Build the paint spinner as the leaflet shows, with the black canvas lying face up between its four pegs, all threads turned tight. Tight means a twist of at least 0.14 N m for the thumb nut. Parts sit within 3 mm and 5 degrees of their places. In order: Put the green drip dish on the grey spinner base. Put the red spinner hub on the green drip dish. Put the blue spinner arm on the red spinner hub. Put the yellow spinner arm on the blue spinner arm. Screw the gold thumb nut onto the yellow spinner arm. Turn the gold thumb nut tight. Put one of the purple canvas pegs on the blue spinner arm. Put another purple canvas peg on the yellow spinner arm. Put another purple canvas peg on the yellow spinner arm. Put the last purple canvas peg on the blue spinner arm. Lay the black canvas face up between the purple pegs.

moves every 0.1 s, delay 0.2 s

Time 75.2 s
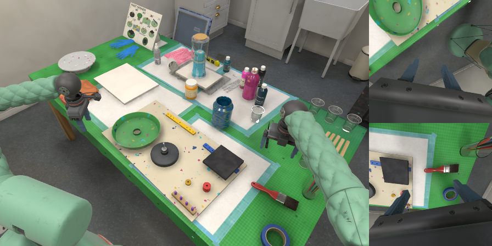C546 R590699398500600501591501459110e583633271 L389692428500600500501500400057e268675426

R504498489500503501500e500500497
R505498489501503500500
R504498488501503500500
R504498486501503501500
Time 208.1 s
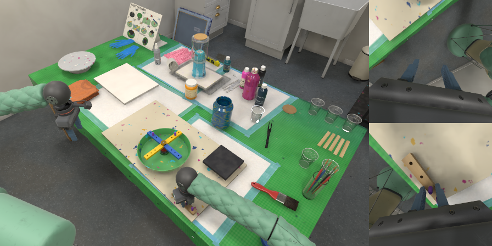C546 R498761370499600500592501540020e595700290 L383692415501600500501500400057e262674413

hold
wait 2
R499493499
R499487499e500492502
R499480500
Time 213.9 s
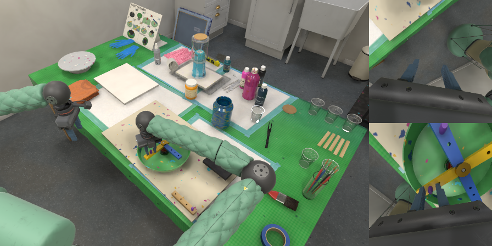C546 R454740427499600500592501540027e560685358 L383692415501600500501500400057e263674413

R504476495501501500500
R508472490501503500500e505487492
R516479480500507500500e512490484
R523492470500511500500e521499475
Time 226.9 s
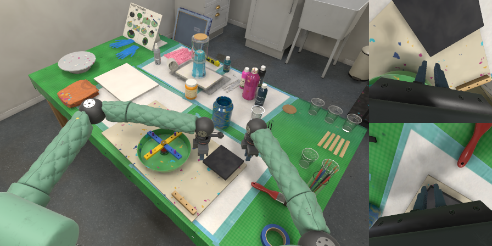C546 R574750426500600500501500400018e592692301 L517748426500600500501500400019e391685441

L499501499
hold
R498498500
hold
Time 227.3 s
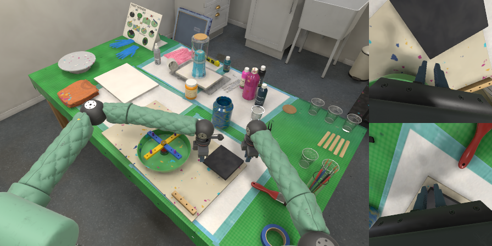C546 R574752426500600500501500400018e593693300 L517751425500600500500500400019e391687441

hold
hold
R498497500 L498497499
R497497500
L498498500
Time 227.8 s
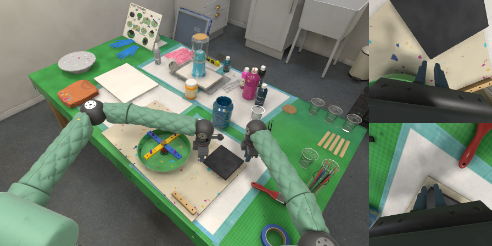C546 R574752426500600500501500400018e592693301 L517750425500600500501500400019e391687441

hold
hold
R499502500 L498502500
R499505500 L498506500
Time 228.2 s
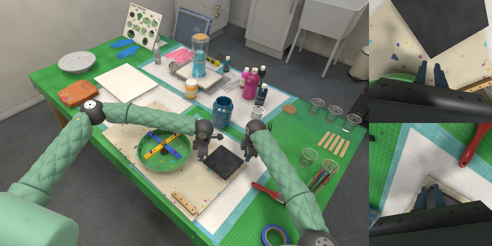C546 R573751426500600500501500400018e592693301 L517750426500600500501500400019e391687441

R499508499 L498509500
R499509499e498503507 L498510499
R498509499 L499510499e508507498
R497507500 L500509499e509506498
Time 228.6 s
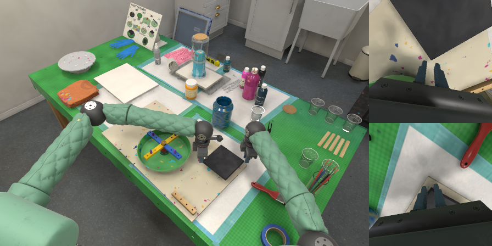C546 R573755426500600500501500400018e592694301 L516754426500600500501500400019e391688442

R497505500 L501505499
R496503499 L502504499
R495501499 L502501500
R495498500 L502498500
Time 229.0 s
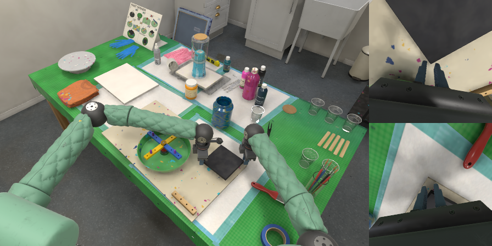C546 R573759426500600500501500400018e592694301 L517758426500600500501500400019e391690442

R495497500 L502497500
R495498499 L502498499
R495498499 L503499499501500500497
R493498500501500500500 L504498499500500500507
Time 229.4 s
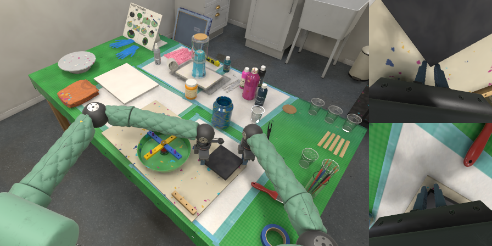C546 R571759426500600500500500400018e592694301 L518758426500600500500500400020e393690441

L505498500
R492498500
hold
hold
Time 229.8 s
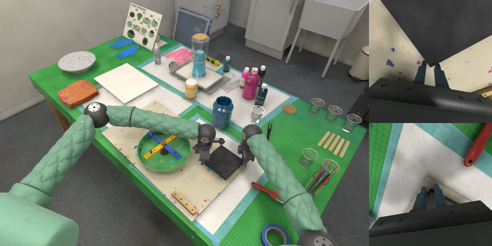C546 R572759426501600501500501400020e592694301 L519758426498600500500500400021e394690441

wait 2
R492492499 L504492498
R491484499 L504484498
R490471500 L503471498
R487461501 L500461499e501487498
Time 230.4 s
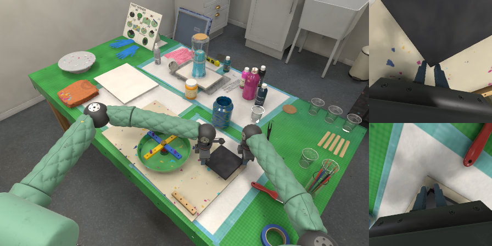C546 R571758426502600501500501400020e592694301 L519757426498600500500500400020e394690441

R478458502 L490458501e494483500
R466461505 L479460504e482484503
R453470508 L466469507
R444478510e490492528 L456477508500499498500
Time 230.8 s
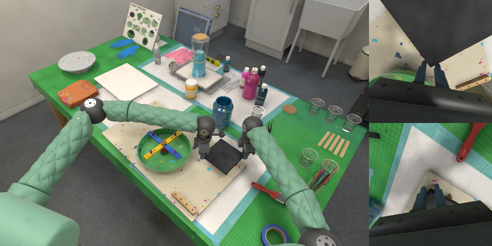C546 R567742427502600501500501400020e591688303 L514742427498600500500500400021e387680441

R440483510499499502500e488492532 L452482509
R440483509e487493533 L452482509
R439484509e486494533 L452483508
R439484510e484493535 L451482508
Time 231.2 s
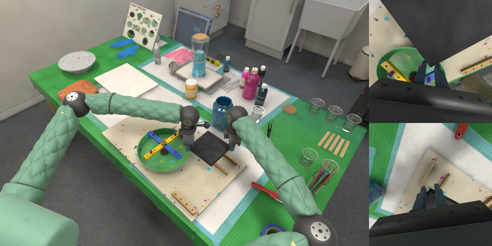C546 R547733431502600500500500400020e587683313 L494733431498600500501500400021e367676445

R439484510 L452483508
R439483510500499502500 L451483509
R439484509 L451484509e452502498
R441485509 L453484508500500498500e454501496
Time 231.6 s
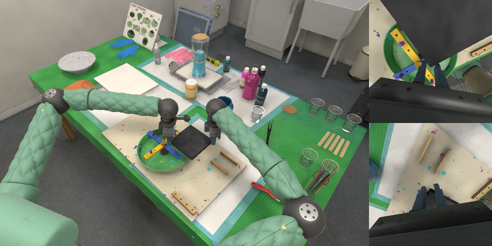C546 R524727436502600500500500400021e581678326 L472726435498600500502500400021e344674446

R447487508 L458486507e460503495
R453492507 L465491506e465506495
R464504505500499502500 L474503504e474510497
R472514503 L482514503e481514499
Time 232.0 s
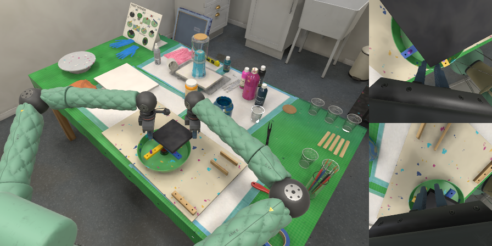C546 R503722440502600500500500400021e574675338 L451721439498600500502500400021e324674443

R483520501 L491520501500500498500
R491520500 L498519500
R495514499 L501513499
R497508498 L502508498500500499500
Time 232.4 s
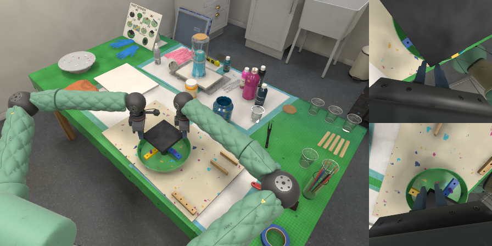C546 R495728442502600500501500400021e571678342 L443728441499600500502500400021e317678442

R497503498
hold
hold
hold
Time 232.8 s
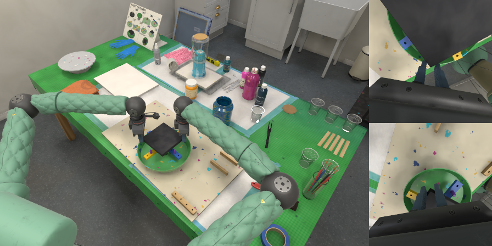C546 R495732442501600500501500400021e572679342 L442731441499600500502500400021e317680443

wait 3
R497499498 L502500499
R498501498 L502502499500501499500
R498503498500501501500 L503503499
R498503497e498502503 L503503500500501499500
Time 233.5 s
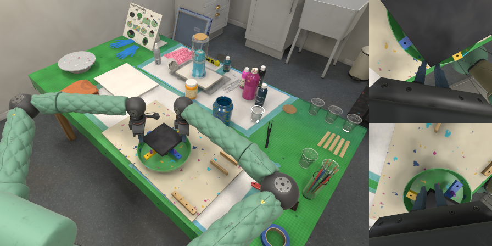C546 R495733442501600500501500400021e572679342 L442732441499600500502500400021e317680443

R498504497e498504504 L502504500
R497503498e498507505 L502504499
R497503499e498507505 L502504498
R497504499e498505504 L502504498
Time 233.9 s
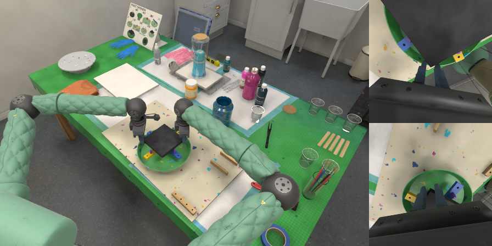C546 R495735442501600500500500400021e572679341 L443734441499600500501500400021e317681443

R497504499e498507505 L502504499
R497504499e498508505 L502504499
R497504499 L502503499
R497504499 L502503499
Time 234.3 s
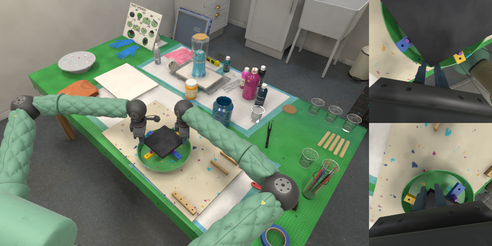C546 R495737442501600500500500400020e572680341 L443736441499600500501500400020e317682443

R497503499 L502503499
R497503498 L502503499
R497502498 L502501499
hold
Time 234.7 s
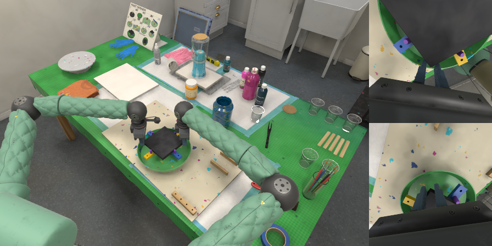C546 R495739442501600500500500400020e572681341 L443739441499600500501500400020e317684443

hold
hold
R499499499 L499498499
R501499499 L497498499
R502499499 L497499499
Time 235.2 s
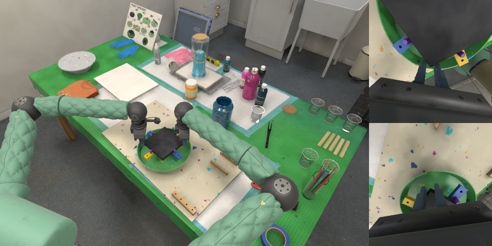C546 R495740442501600500500500400020e573682341 L443739441499600500501500400020e317684443

R503498499500500500520 L497499499500500500521e500499500
R503498499 L497498499e500499500
R503498498 L497498499
R503499499 L497499499
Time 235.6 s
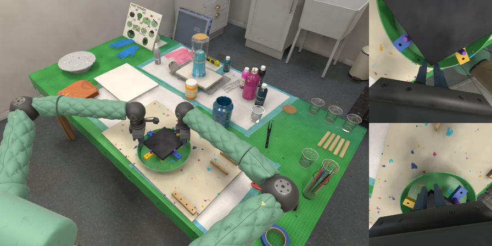C546 R496740442500600500500500400018e573682341 L441739441500600500501500400017e316684443

R503498499 L497498499
R502494499 L498492499
R501487499500500500504 L498484498500500500507
R501477498 L496471497
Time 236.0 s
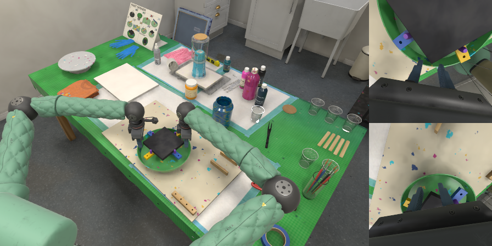C546 R498739442500600500500500400038e573682340 L440738441500600500501500400039e314683442

R502468495501500500512e498488500 L491460496500500500515
R504462487e502485493 L483454493
R506460479500500500511e505485487 L477455490500500500510
R507462476 L477460490
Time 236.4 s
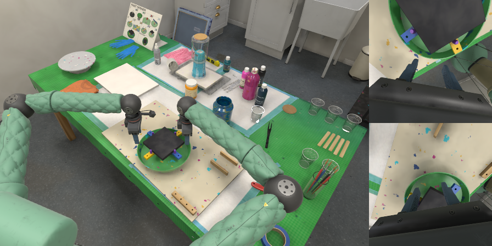C546 R499727439500600501500501400054e574676337 L436723440500600500501500400060e310676440

R507465477500500500508 L480467491500500500507
R506472480 L485474493
R506477482499500500505 L488480495e494493496
R504480485 L491485496
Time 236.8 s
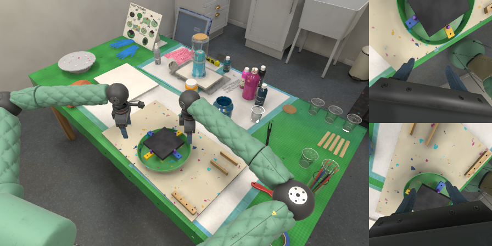C546 R502713430500600501500501400073e577671331 L428709436501600500501500400078e304672437

R503483488 L494490497
R502489492 L497495498
R501493495 L500498499500500500503
hold
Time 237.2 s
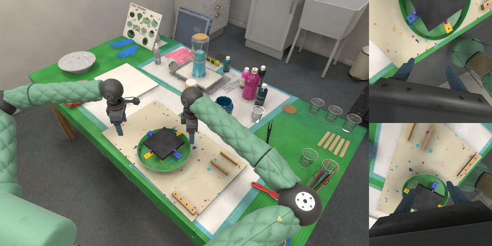C546 R503706425500600500500500400078e579668325 L424704435500600500501500400078e300669435

R500498498500500500503
hold
hold
hold
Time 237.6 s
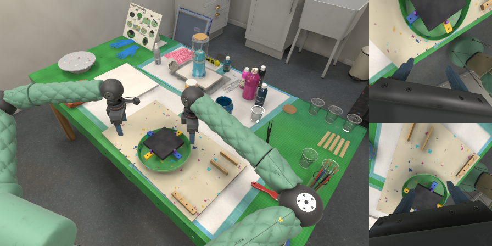C546 R504705424500600500500500400081e579668324 L425704435500600500501500400081e300669435

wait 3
R500499499 L501499498
hold
hold
R500499499
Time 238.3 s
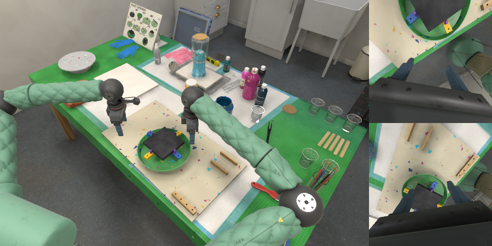C546 R504705424500600500500500400081e579668324 L425704435500600500501500400081e301669435

hold
hold
hold
hold
